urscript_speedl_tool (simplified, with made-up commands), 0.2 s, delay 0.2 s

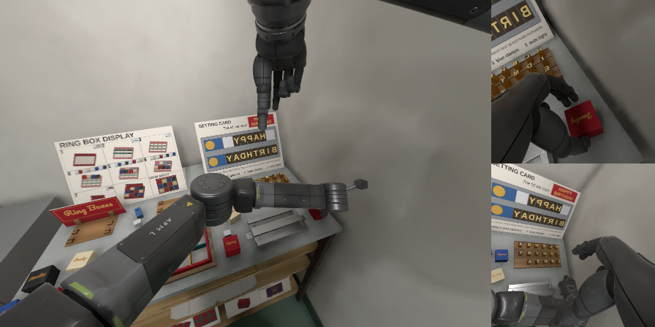R 41 104 320, 0 100 0, 25 0 97, 96, tips 15 -12 123, 24 105 124, 6 106 125, -10 40 66, -21 39 59. L 262 500 412, 29 96 7, 24 0 -97, 55, tips 15 -12 125, 24 -82 125, 6 -82 125, -10 -41 66, -21 -39 59. Base. Head 15 31. Camera 544, -1 58 82, 100 2 0

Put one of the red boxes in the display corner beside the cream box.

right: speedl(in_tool([0.000, 0.000, 0.000, 0.00, 0.00, 0.00]), a=5)
right: rq_move(0)
right: set_thumb([0.000, 0.000, 0.000])
right: set_index([0.000, 0.000, 0.000])
right: set_middle([0.000, 0.000, 0.000])
right: set_ring([0.000, 0.000, 0.000])
right: set_little([0.000, 0.000, 0.000])
left: speedl(in_tool([0.001, 0.002, 0.000, 0.00, 0.00, 0.00]), a=5)
left: rq_move(118)
left: set_thumb([0.000, -0.014, 0.000])
left: set_index([0.000, 0.016, 0.000])
left: set_middle([0.000, 0.012, 0.000])
left: set_ring([0.000, 0.000, 0.000])
left: set_little([0.000, 0.000, 0.000])
set_base([0.000, 0.000, 0.00])
set_head([0.00, 0.00])
